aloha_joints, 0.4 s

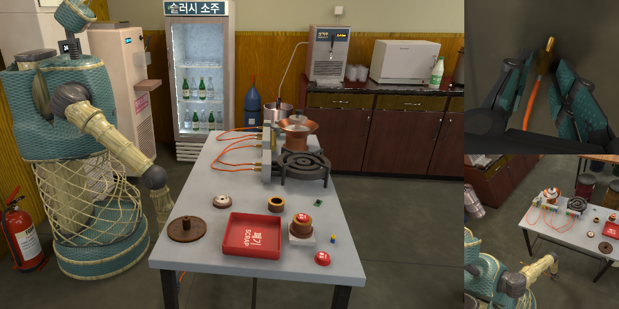R joints 55 18 11 56 38 -1 48, 488 -390 26, -1 0 -100, -95 30 1, 31. Torso joints 508. Camera 749 -1650 1448, 5 90 -43, 100 -5 0
[0.953, 0.306, 0.198, 0.981, 0.670, -0.012, 0.842, 0.28, 0.508]

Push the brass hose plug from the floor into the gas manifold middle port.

[0.932, 0.292, 0.186, 0.944, 0.679, -0.026, 0.852, 0.28, 0.508]
